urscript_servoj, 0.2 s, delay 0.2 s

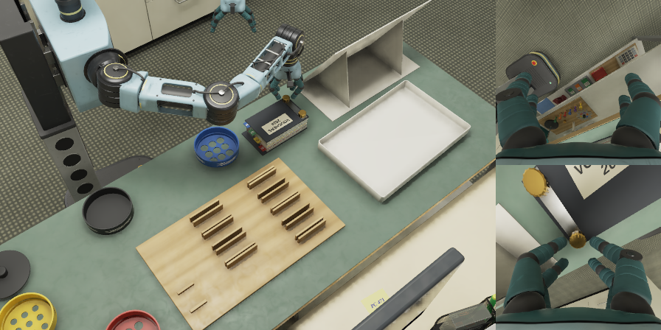R joints 79 42 -75 70 80 -94 -127, 578 -286 83, 0 0 -100, -90 43 0, 31, tips 19 -24 131, 19 24 131, -19 23 131, -19 -24 131. L joints 80 9 -71 59 -108 100 18, 570 49 106, 0 1 -100, 88 -48 -1, 112, tips 19 72 127, 19 -72 127, -19 -72 127, -19 73 127. Torso joints 632. Base. Camera -91 -1235 1297, 28 51 -81, 87 -49 0
servoj([1.3854, 0.7257, -1.3105, 1.2211, 1.3877, -1.6484, -2.2252]) # right
rq_move(184) # right
set_thumb([0.019, -0.024, 0.131]) # right
set_index([0.019, 0.024, 0.131]) # right
set_middle([-0.019, 0.023, 0.131]) # right
set_ring([-0.019, -0.024, 0.131]) # right
servoj([1.4024, 0.1514, -1.2319, 1.0332, -1.8858, 1.7519, 0.3199]) # left
rq_move(0) # left
set_thumb([0.019, 0.072, 0.127]) # left
set_index([0.019, -0.072, 0.127]) # left
set_middle([-0.019, -0.072, 0.127]) # left
set_ring([-0.019, 0.073, 0.127]) # left
set_torso([0.632])
set_base([0.000, 0.000, 0.0000])

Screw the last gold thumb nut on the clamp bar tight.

servoj([1.3994, 0.7823, -1.3509, 1.3180, 1.4221, -1.6304, -2.9256]) # right
rq_move(214) # right
set_thumb([0.019, -0.018, 0.131]) # right
set_index([0.019, 0.019, 0.131]) # right
set_middle([-0.019, 0.019, 0.131]) # right
set_ring([-0.019, -0.019, 0.131]) # right
servoj([1.4025, 0.1520, -1.2317, 1.0345, -1.8857, 1.7522, 0.3205]) # left
set_thumb([0.019, 0.073, 0.127]) # left
set_index([0.019, -0.073, 0.127]) # left
set_base([0.000, 0.000, 0.0002])
